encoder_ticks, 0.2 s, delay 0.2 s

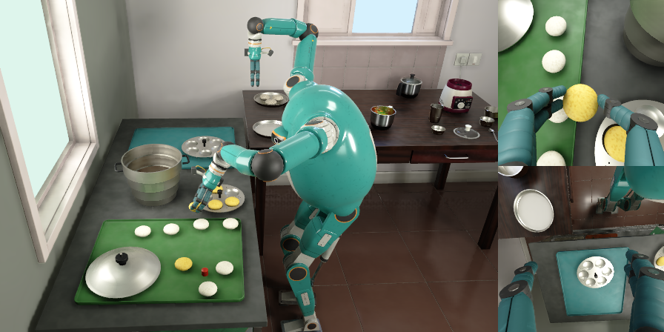R joints 75 134 -26 127 -42 99 122, 245 -365 331, 0 0 -100, 0 100 0, 126, tips 0 -75 146, 12 74 147, -12 74 147. L joints 95 80 -87 131 -127 72 -7, 487 262 73, 50 12 -86, 4 -99 -11, 46, tips 0 32 145, 12 -29 146, -12 -33 146. Torso joints 441. Base. Camera 375 1651 1046, -5 -86 -51, -100 5 2
2900,3574,1753,3491,1568,3174,3433,126,0,-75,146,12,74,147,-12,74,147,3132,2963,1056,3537,602,2870,1968,46,0,32,145,12,-29,146,-12,-33,146,441,0,0,2048

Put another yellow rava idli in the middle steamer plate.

2901,3574,1752,3491,1569,3174,3433,126,0,-75,146,12,74,147,-12,74,147,3149,2811,1082,3560,592,2963,2028,31,0,29,145,12,-28,146,-12,-29,146,441,0,0,2048
